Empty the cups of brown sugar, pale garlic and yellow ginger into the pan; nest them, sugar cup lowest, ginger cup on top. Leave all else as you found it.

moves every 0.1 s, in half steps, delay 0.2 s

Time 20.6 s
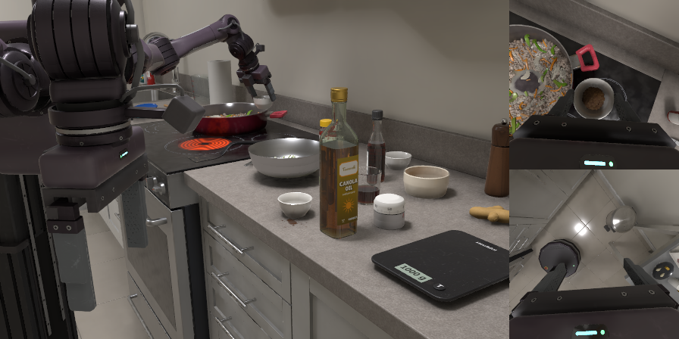C517 R463563356500600500484500401110e393476378 L504576694532587537576500435075e428530620

hold
L499496498
hold
L499496498
hold
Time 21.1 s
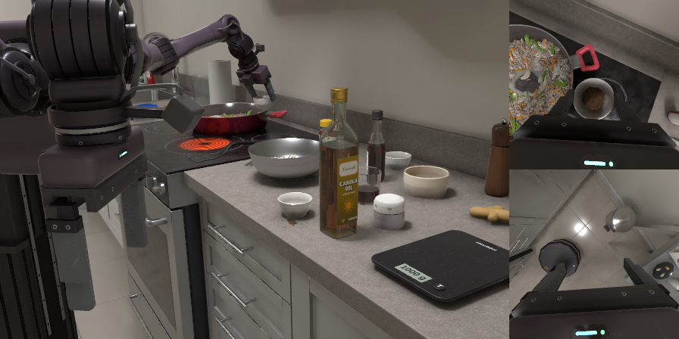C517 R463562356500600500484500401110e392476378 L504576694533587537576499435075e428530620

hold
L481494511503504501500
L461490529508512504500
L437486550515526507500
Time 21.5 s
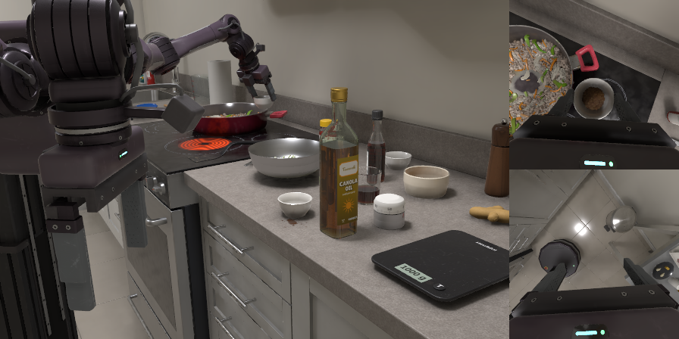C517 R463562356500600500484500401110e392476378 L504576694533587537575500434075e429530620

L419482565521538511500e481512500
L413482570531548516500
L418482568540558517500
L426480561548562521500
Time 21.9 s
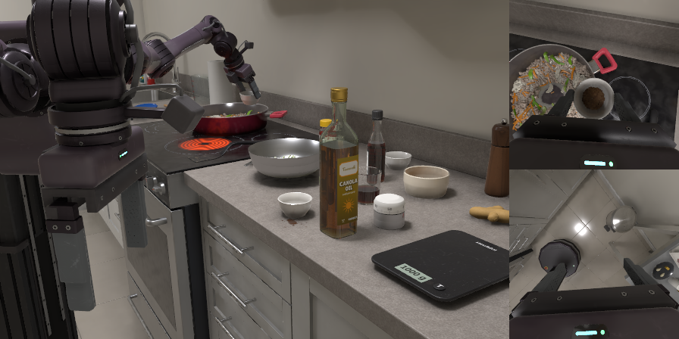C517 R463563356500600500484500401110e392476378 L490573707536584540558513420075e425532620

L436480553555564523500
L447480542560564525500
L457484535565562526500e436528487
L467486527567558527500
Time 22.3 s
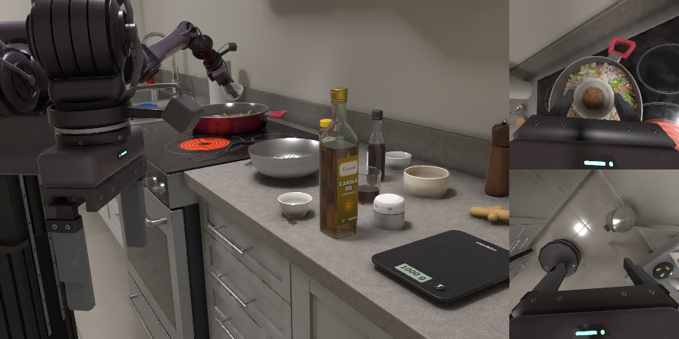C517 R463562356500600500484500401110e393476378 L475570720545574551512551415075e415535619

L473490520570556528500
L479490514572550529500
L483490511577544530500
L488490509579538531500
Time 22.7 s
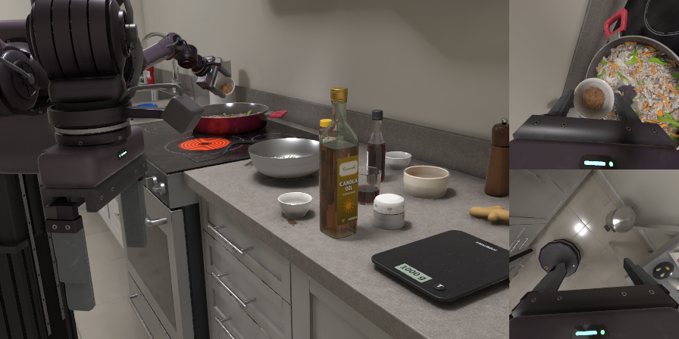C517 R463562356500600500484500401110e393476377 L469568726556555562468583455075e400539616

L491492505579534531500e462522478
L493492505579526531500e474524482
L493492505582520532500e484522485
L496492501584514531500
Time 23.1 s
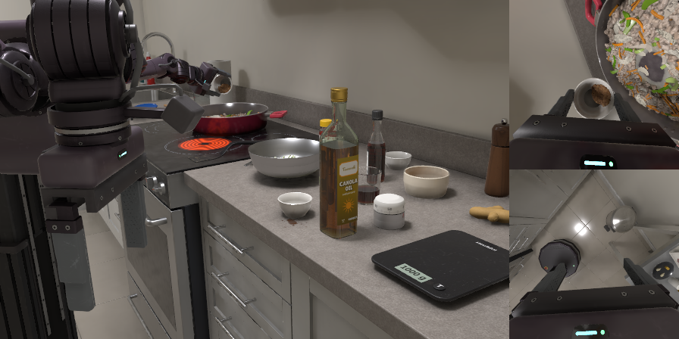C517 R463563356500600500484500401110e393476378 L467566728565529570443580519075e389544611

L494494500584508531500
L496492499581504530500
L496490501576498528500
L498492501561496521500
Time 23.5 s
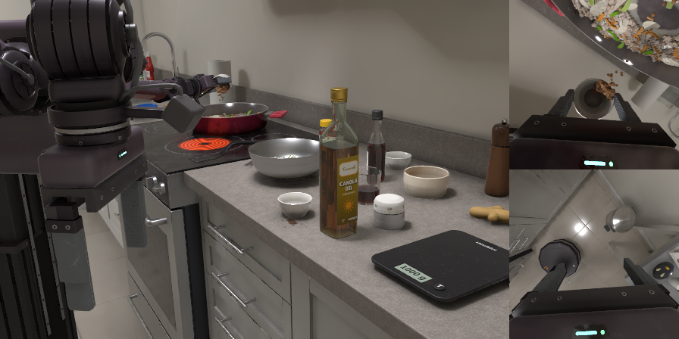C517 R463562356500600500484500401110e393476378 L466566728568500573432537563075e388548609

L497494499541496513500
L497494499521496505500
hold
L497496497
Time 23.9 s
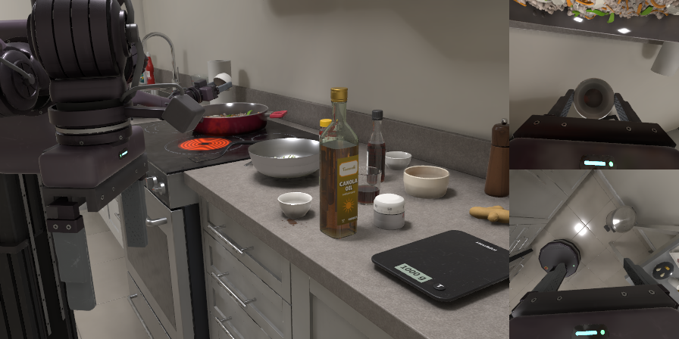C517 R463562356500600500484500401110e393476378 L466565728568481571428501569075e395553610

hold
hold
hold
L497498499485504495500
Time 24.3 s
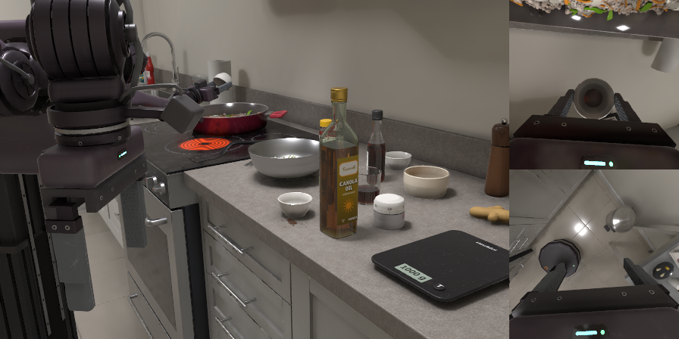C517 R463562356500600500484500401110e393476378 L466565728567480571427500568075e395554610

L497498499468508488500
L497498497447512483500
L498498494430512476500
L500496494420508473500e475464501
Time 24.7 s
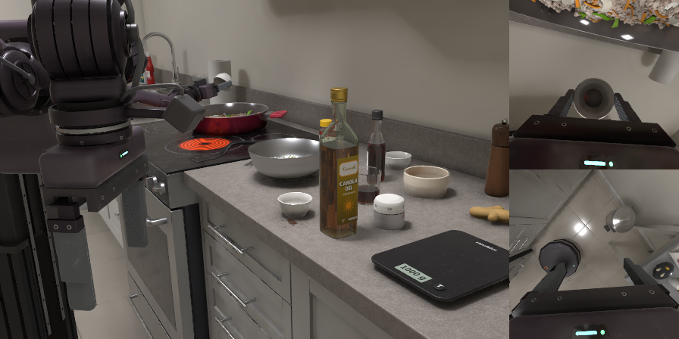C517 R463562356500600500484500401110e393476378 L466565728569488571430516570075e393552610

L501496491417502475500
L503496490415498476500
L504496488415492476500
L505496485415484477500
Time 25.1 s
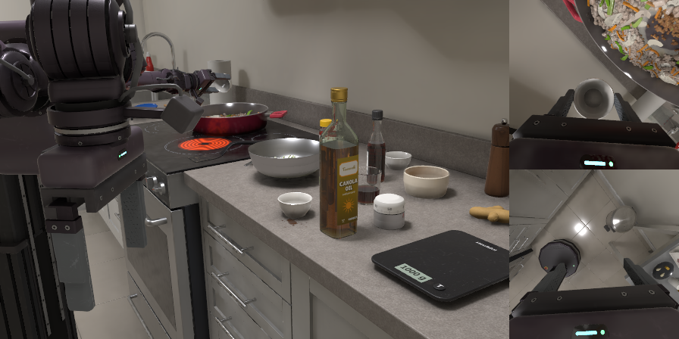C517 R463562356500600500484500401110e393476378 L467565727573517566441566547075e387544610

L507494483416480479500
L509494478417474481500
L510494475415468484500
L514492469419462487500
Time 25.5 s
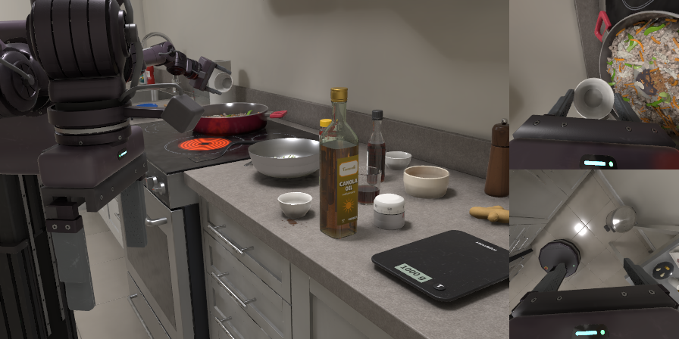C517 R463562356500600500484500401110e393476378 L468564724570545555453588489075e392535614

L519492463421458488500
L520492456426452490500
L525490451430448494500
L530490440434446494500
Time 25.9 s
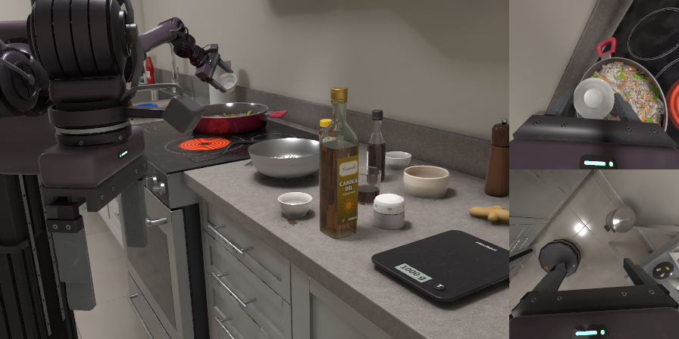C517 R463562356500600500484500401110e393476378 L472563718562568540475565428075e406525619

L536492430437442495500e539472501
L544486420443442495500e513480500
L548490410450446497500e490490497
L543508408467466497500e465500498
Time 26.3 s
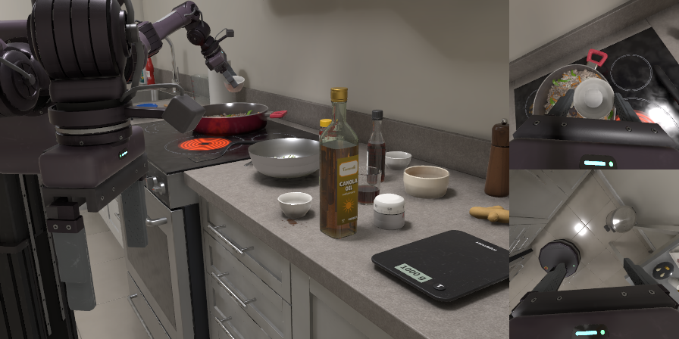C517 R463562356500600500484500401110e393476378 L480561704550583526514522404075e417518620

L534534407480490499500e442500493
L525556404489508498500e433502490
L516572398495522498500e436510489
L510576392497532499500e440516488
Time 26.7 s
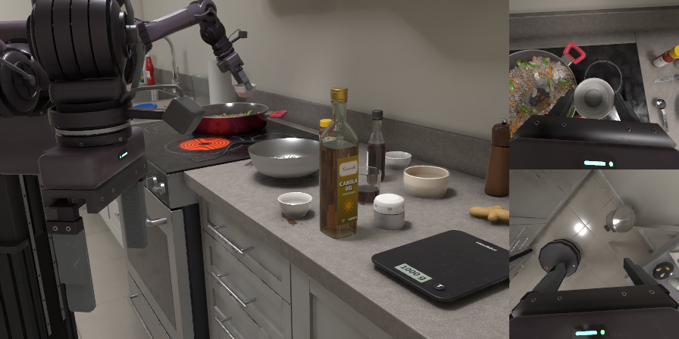C517 R463563356500600500484500401110e393476378 L489564687546587519533503406075e410517619

L506570387499536498500e450516486
L500560383499536498500e454516485
L494550379499538498500e454516485
L487540375499538498500e455512482
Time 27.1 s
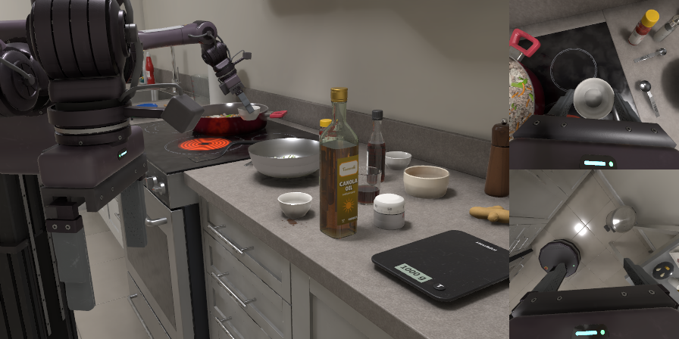C517 R463562356500600500484500401110e393476378 L492582661549587505510500401075e397520617

L480530375499540498500e457508481
L474518375500540500500e462504482
L469508373500540500500e465500479
L464494377498540501500e461498480
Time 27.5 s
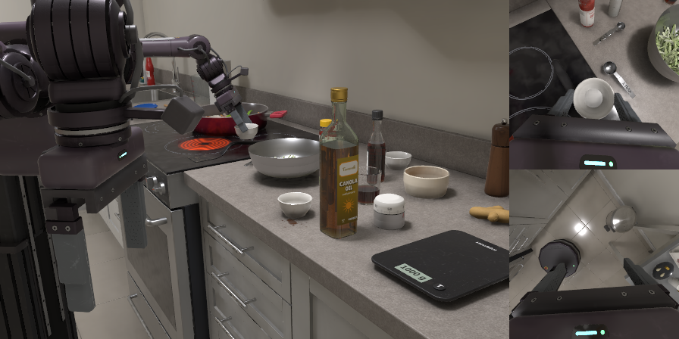C517 R463563356500600500484500401110e393477378 L489590634549587491481500402075e387522613

Re502500499 L455484382498538501500e461498476
L454482395499534498500e461496474
L455490410499530498500e464496477
L465516438498522501500
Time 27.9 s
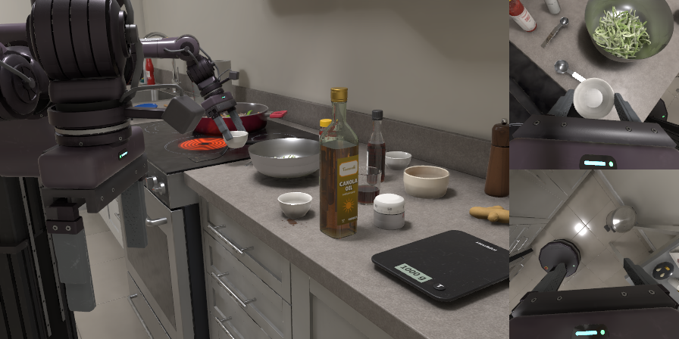C517 R463562356500600500484500401110e393477378 L481589607544587478455500411075e379523608

L483544470500512500500
L494560494
L498552501
L499538503
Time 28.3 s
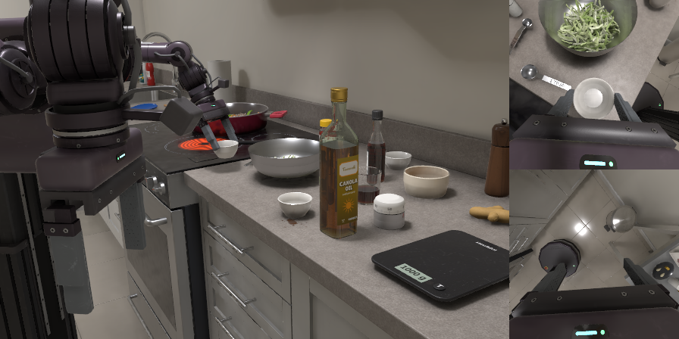C517 R463563356500600500483500401110e393476377 L475595596541587472443500418075e374522604

L496526501500500500521
L496514501
L498504501
hold
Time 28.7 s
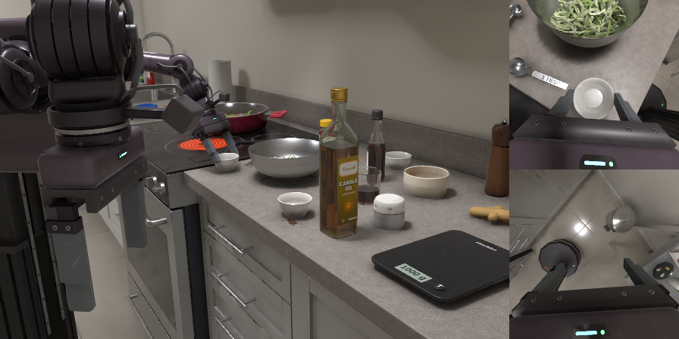C517 R463563356500600500484500401110e393476377 L475603596541587471443500418075e375523605

hold
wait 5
L499500503
hold
hold
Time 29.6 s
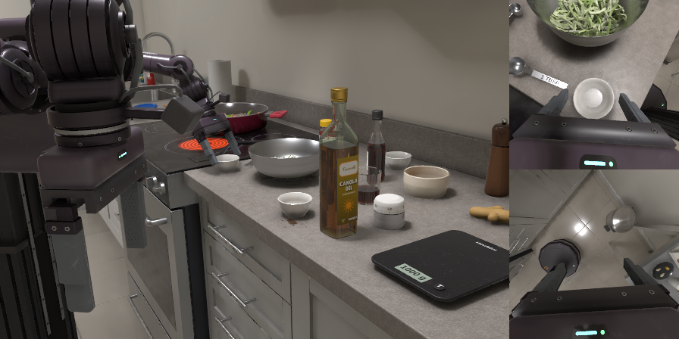C517 R463563356500600500484500401110e393476377 L475603596541587472443500418096e375523605

L498498501500500500506
L503488501
L507472502e503506501
L520452503499500498500
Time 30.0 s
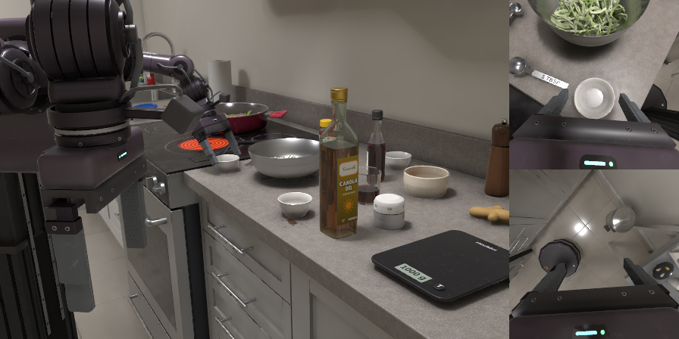C517 R463563356500600500484500401110e393476377 L475603597541587472443500418096e375523606

L539438507
L567432510497500499500
L591436512497500497500
L608446510496498495500
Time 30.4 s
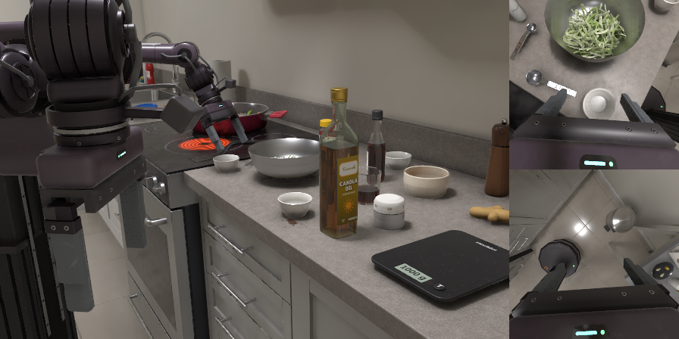C517 R463562356500600500484500401110e393476378 L482592598541586471443500418102e378523607

L613456508498498494500e603506537
L619466506498496494500e608506533
L620472503497496492500e608506523
L620482497495496493500
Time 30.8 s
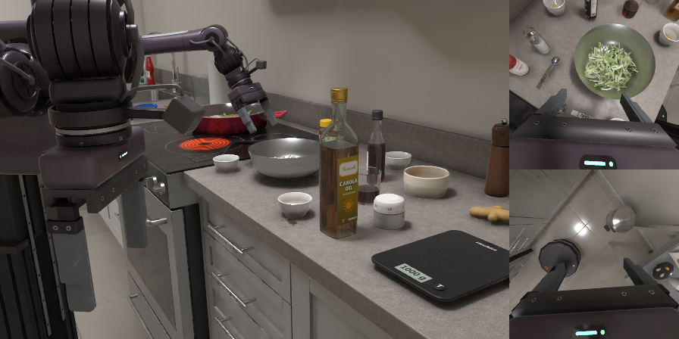C517 R463563356500600500484500401110e393476378 L506581600544584470444500417102e398523617

L623488494497496492500
L624496491497494492500
L622500490497494492500
L620506486497494491500
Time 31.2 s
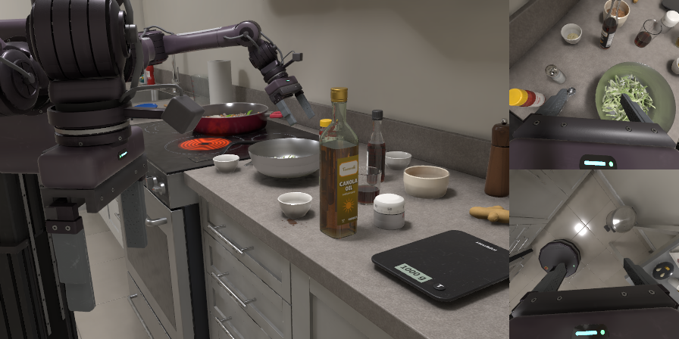C517 R463563356500600500484500401110e393476377 L534577599549581468446499416102e422524620

L622510484497492491500
L620516480497492491500
L619522476497492491500
L611528473497490491500
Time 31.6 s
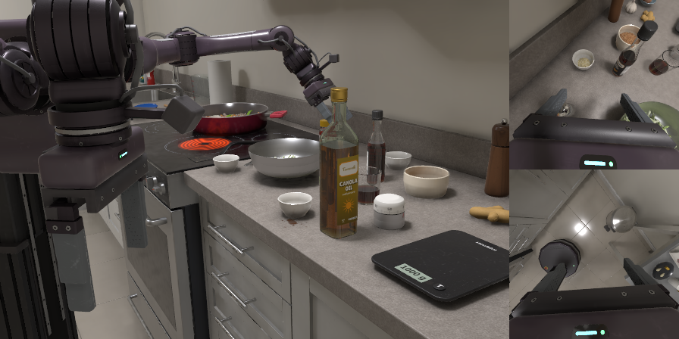C517 R463563356500600500484500401110e392476377 L561579595555577468450499413102e445525616

L602532472497490491500
L577530477499492492500
L548522485500496494500
L519510495
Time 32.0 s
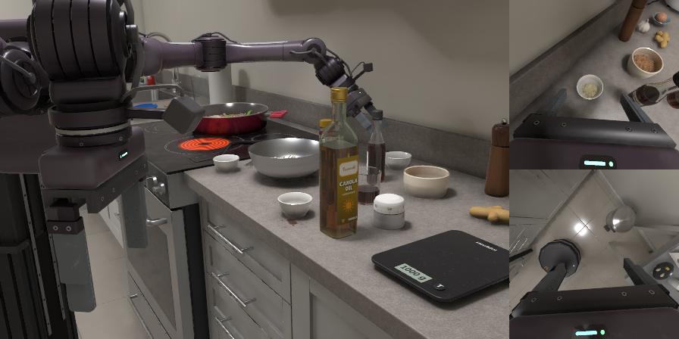C517 R463563356500600500484500401110e392476377 L585586589561573469456499410102e466529605

L503502501
hold
hold
L509514497500494500500
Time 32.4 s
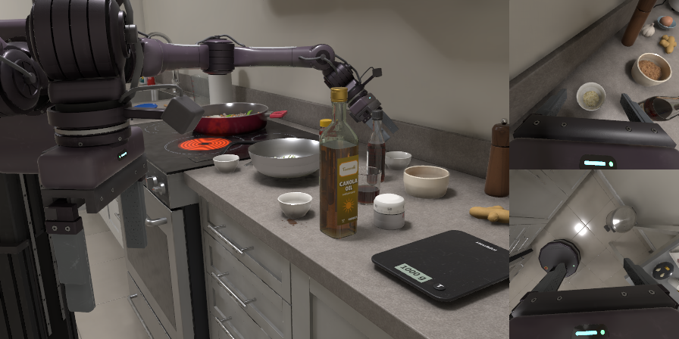C517 R463563356500600500484500401110e392476378 L590588587563572470457500410102e471530600

L519530495500490500500
L523542494500492500500
L519550495502492499500e526516472
L511546496501494497500
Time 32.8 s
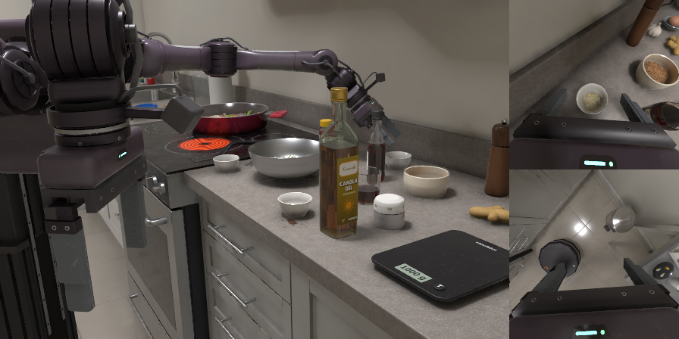C517 R463563356500600500484500401110e392476378 L593593587564572472461500408102e473532598

L504534499499496498460
L500524500500498500460
L497516499500500500460
hold
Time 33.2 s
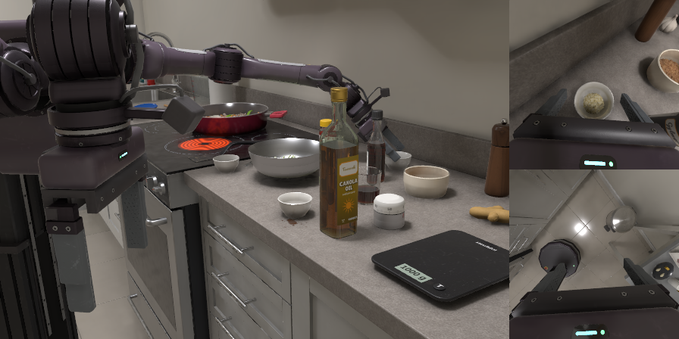C517 R463563356500600500484500401110e392476378 L596602586565572475464500407102e476535594

L497500499500500500460
L497498499500500500460
L497498499500500500490
L497498499500500500490
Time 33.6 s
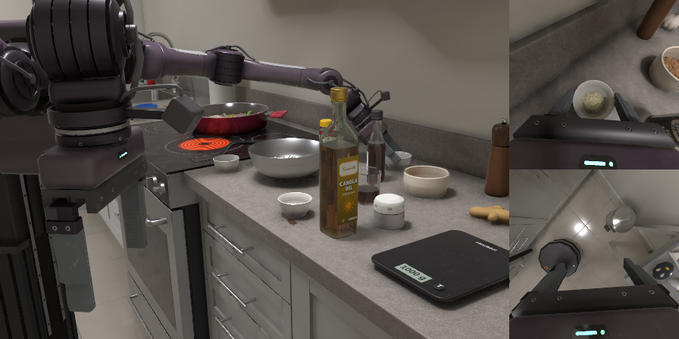C517 R463563356500600500484500401110e392476378 L596604586565572475464500407075e477537593

L496498499500500500490
hold
hold
hold
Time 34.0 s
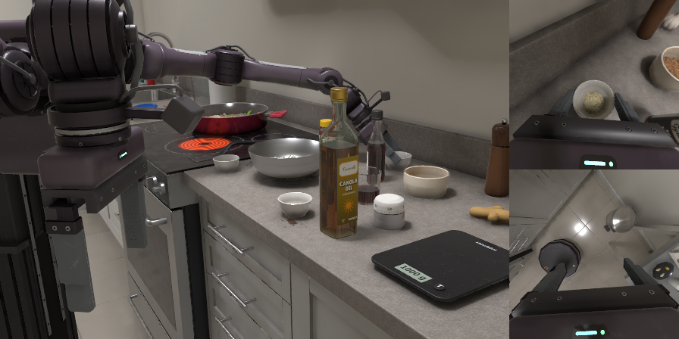C517 R463563356500600500484500401110e392476378 L596604586565572475464500407075e477537593

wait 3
L496496499
hold
hold
L497498499
L497496499
L495486504
L491472512499498498500
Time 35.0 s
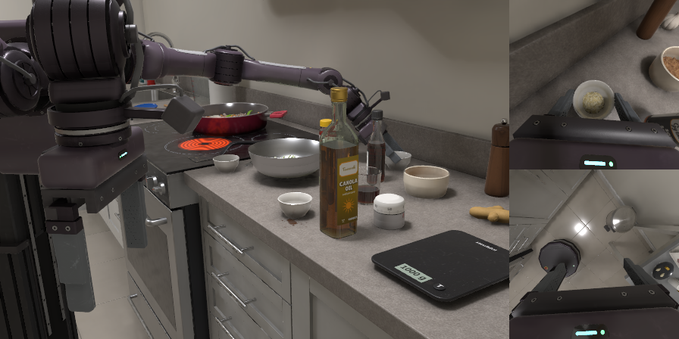C517 R463563356500600500484500401110e392476378 L596604586565572475464500407075e477536593

L486456526500496500500
L481442543500494500500
L473436567500490500500
L463440586500488500500
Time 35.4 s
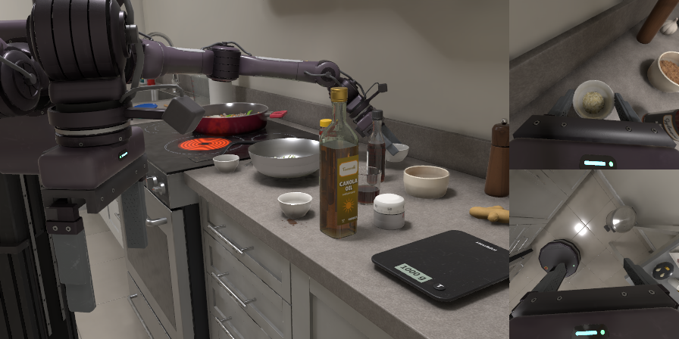C517 R463563356500600500484500401110e392476378 L594597590566572476466500406075e475534596

L454446597500486500500
L449452601500484500500
L446458603500484500500
L444462603500484500500
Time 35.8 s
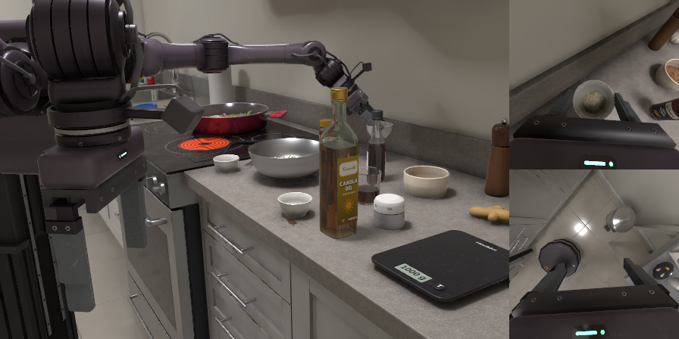C517 R463563356500600500484500401110e392476378 L586585610568572483476500403075e467529604

L440468600500482500500
L436472600500482500500
L432474599500482500500
L429474598499482498500
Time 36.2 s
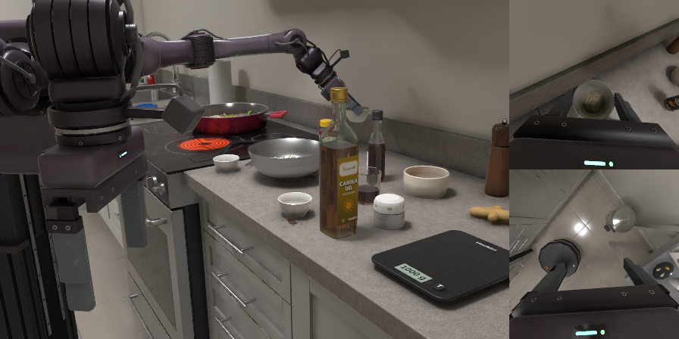C517 R463562356500600500484500401110e392476378 L576578630569572491487500401075e457527611

L428478596499482498500
L424482596500482500500
L421484592503482501500
L417484589502480499500
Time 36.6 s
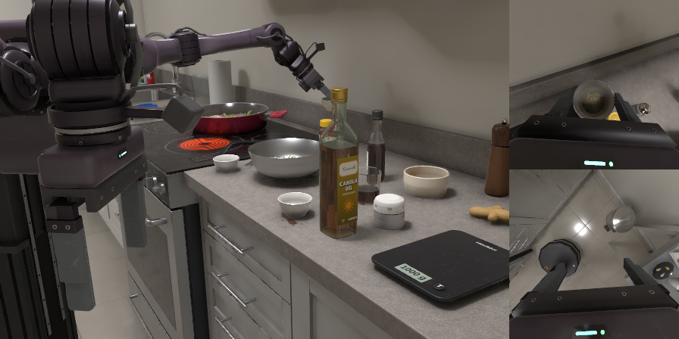C517 R463562356500600500484500401110e392476378 L559573654570571501502499400075e446525616

L414486586500480500500
L412488585500482500500
L410492581500482500500
L407494578500480500500e465500508
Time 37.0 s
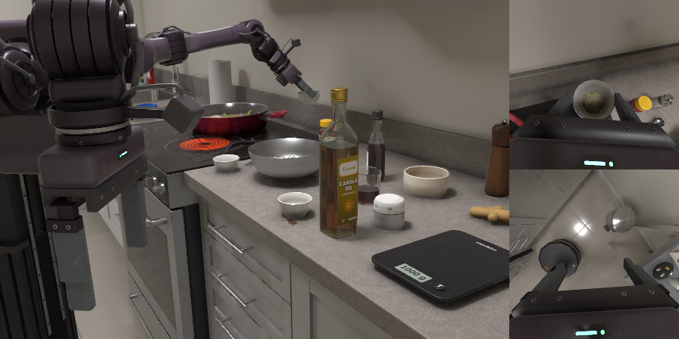C517 R463562356500600500484500401110e392476378 L541570674569572512517500401075e436524618

L405496573500480500500e463506505
L408496563500482500500
L425498546500488500500
L449498529500492500500
